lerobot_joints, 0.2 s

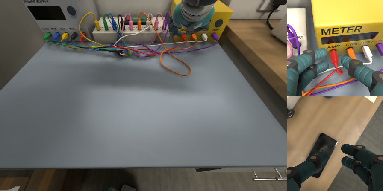R joints 74 85 -57 108 -101 98 -21, 451 -419 236, 15 -31 -94, -51 -84 20, 19, tips 0 -19 146, 12 18 147, -12 17 147. L joints 98 27 -113 90 -146 64 36, 597 53 66, 78 8 -63, 16 -99 7, 19, tips 0 18 145, 12 -20 148, -12 -17 147. Torso joints 487. Base. Head 23 53. Camera 177 29 236, 55 23 -80, 39 -92 0
{"right_j1.pos": 74.2, "right_j2.pos": 84.7, "right_j3.pos": -57.4, "right_j4.pos": 107.8, "right_j5.pos": -100.6, "right_j6.pos": 98.0, "right_j7.pos": -21.0, "right_grip.pos": 15, "right_thumb_x.pos": 0.0, "right_thumb_y.pos": -18.8, "right_thumb_z.pos": 145.6, "right_index_x.pos": 11.5, "right_index_y.pos": 17.5, "right_index_z.pos": 146.9, "right_middle_x.pos": -11.5, "right_middle_y.pos": 17.4, "right_middle_z.pos": 146.8, "left_j1.pos": 97.7, "left_j2.pos": 27.1, "left_j3.pos": -113.4, "left_j4.pos": 90.3, "left_j5.pos": -145.8, "left_j6.pos": 63.8, "left_j7.pos": 36.4, "left_grip.pos": 15, "left_thumb_x.pos": 0.0, "left_thumb_y.pos": 17.6, "left_thumb_z.pos": 145.2, "left_index_x.pos": 11.5, "left_index_y.pos": -20.2, "left_index_z.pos": 147.6, "left_middle_x.pos": -11.5, "left_middle_y.pos": -17.3, "left_middle_z.pos": 146.7, "t1.pos": 487.2, "forward.pos": 0.0, "left.pos": 0.0, "turn_left.pos": 0.0, "pan.pos": 22.7, "tilt.pos": 53.2}

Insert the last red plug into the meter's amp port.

{"right_j1.pos": 74.1, "right_j2.pos": 84.5, "right_j3.pos": -57.5, "right_j4.pos": 107.7, "right_j5.pos": -100.7, "right_j6.pos": 97.9, "right_j7.pos": -21.0, "right_grip.pos": 15, "right_thumb_x.pos": 0.0, "right_thumb_y.pos": -18.3, "right_thumb_z.pos": 145.2, "right_index_x.pos": 11.5, "right_index_y.pos": 17.3, "right_index_z.pos": 146.3, "right_middle_x.pos": -11.5, "right_middle_y.pos": 17.3, "right_middle_z.pos": 146.9, "left_j1.pos": 106.5, "left_j2.pos": 32.1, "left_j3.pos": -114.3, "left_j4.pos": 95.6, "left_j5.pos": -132.1, "left_j6.pos": 58.6, "left_j7.pos": 20.7, "left_grip.pos": 15, "left_thumb_x.pos": 0.0, "left_thumb_y.pos": 17.4, "left_thumb_z.pos": 145.1, "left_index_x.pos": 11.5, "left_index_y.pos": -17.6, "left_index_z.pos": 146.5, "left_middle_x.pos": -11.5, "left_middle_y.pos": -17.2, "left_middle_z.pos": 146.8, "t1.pos": 487.8, "forward.pos": 0.2, "left.pos": 0.0, "turn_left.pos": 0.0, "pan.pos": 22.7, "tilt.pos": 53.2}
